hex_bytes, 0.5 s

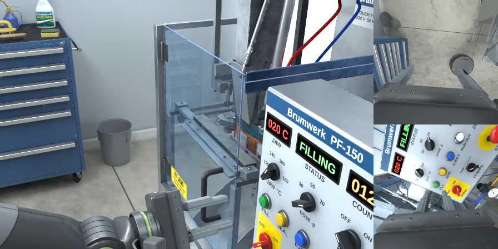R 61 442 574, 92 0 38, 19 86 -47, 32. L -419 178 1713, 0 100 0, 39 0 -92, 110. Camera 600, 0 44 90, 100 -1 0

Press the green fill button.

7FA80169980380B81304C807802804800800801000
